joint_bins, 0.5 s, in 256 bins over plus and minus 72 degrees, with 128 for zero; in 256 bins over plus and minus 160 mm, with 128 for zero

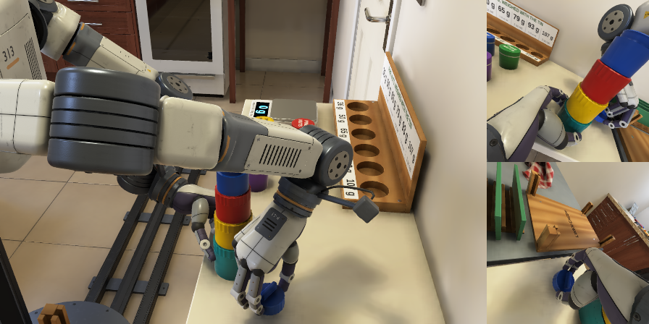R joints 104 31 -129 76 -70 100 -1, 535 -304 39, 0 0 -100, -79 -61 0, 41, tips 15 17 125, 24 72 126, 6 72 126, -10 40 59, -21 39 53. L joints 52 8 -90 105 -14 -70 150, 483 -198 36, 32 -83 -46, -93 -36 0, 58, tips 16 -10 124, 24 -84 125, 6 -84 125, -11 -43 56, -22 -42 51. Torso joints 632. Base. Camera 480 -784 582, 3 84 -54, 100 -4 0

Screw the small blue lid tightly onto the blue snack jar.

156 134 131 162 107 133 84 68 128 128 128 128 128 128 128 128 128 128 129 127 128 129 127 128 128 128 128 128 128 128 115 128 128 128 128 128 128 128 128 128 128 128 128 128 128 128 127 128 128 128
